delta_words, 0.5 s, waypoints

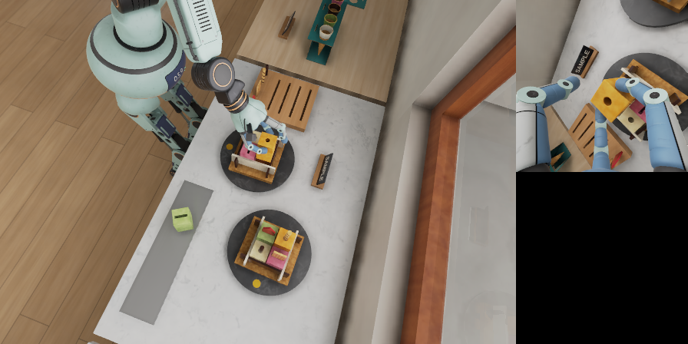R 85 738 427, 59 79 -19, -75 61 25, 53, tips 0 -42 147, 28 14 149, -27 14 149. Base. Camera 1734, 6 91 41, 100 -7 0

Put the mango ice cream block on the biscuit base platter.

R left 3 down 11 away 1 close 14t500500500i490498498m509498497 B500500500
